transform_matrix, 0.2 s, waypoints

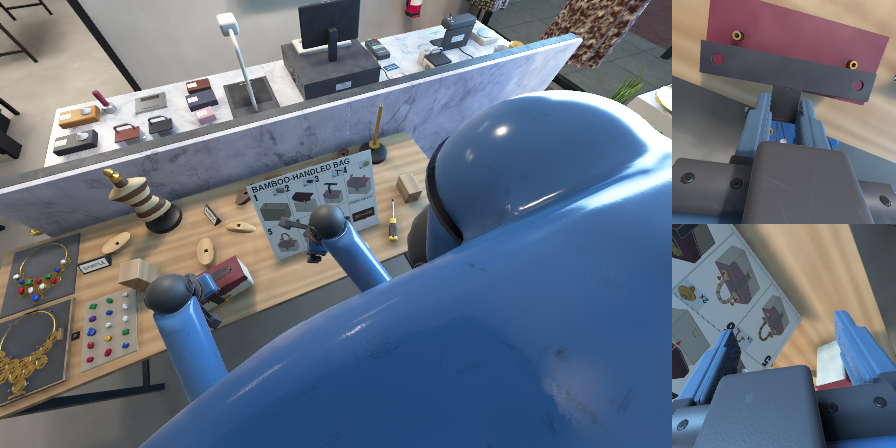R 359 -178 1048, 29 4 -96, -74 64 -20, 90. L 434 133 1023, 29 -1 -96, -6 -100 0, 26. Base. Head -39 61. Camera 82 -41 1713, 38 -30 -87, -63 -78 0
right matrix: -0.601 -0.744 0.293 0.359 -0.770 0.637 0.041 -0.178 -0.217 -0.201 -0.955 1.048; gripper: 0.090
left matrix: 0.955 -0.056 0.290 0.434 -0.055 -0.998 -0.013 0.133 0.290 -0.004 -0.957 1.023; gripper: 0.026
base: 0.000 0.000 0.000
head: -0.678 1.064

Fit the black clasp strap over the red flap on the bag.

right matrix: -0.601 -0.744 0.293 0.359 -0.770 0.637 0.041 -0.178 -0.217 -0.201 -0.955 1.049
left matrix: 0.947 -0.105 0.303 0.436 -0.100 -0.994 -0.032 0.125 0.304 0.000 -0.953 1.023; gripper: 0.021
